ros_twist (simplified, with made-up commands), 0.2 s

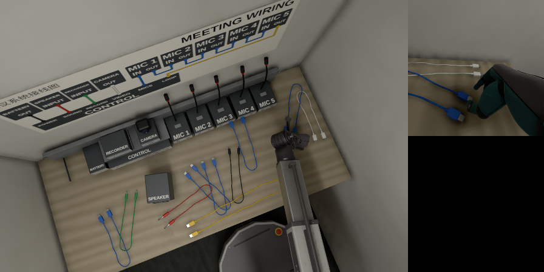R 674 -358 45, 29 -19 -94, -61 -79 -3, 14, tips 15 25 122, 15 70 123, 6 36 87, -8 32 78, -18 32 70. Base. Camera 626 146 1404, 17 -7 -98, -42 -91 0

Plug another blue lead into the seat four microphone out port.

twist: {linear: {x: 0.007, y: -0.004, z: -0.003}, angular: {x: 0.00, y: 0.00, z: 0.00}}
gripper: {position: 0.013}
thumb: {thumb_x: 0.000, thumb_y: 0.000, thumb_z: 0.000}
index: {index_x: 0.000, index_y: 0.000, index_z: 0.000}
middle: {middle_x: 0.000, middle_y: 0.000, middle_z: 0.000}
ring: {ring_x: 0.000, ring_y: 0.000, ring_z: 0.000}
little: {little_x: 0.000, little_y: 0.000, little_z: 0.000}
cmd_vel: {linear: {x: 0.000, y: 0.000}, angular: {z: 0.00}}
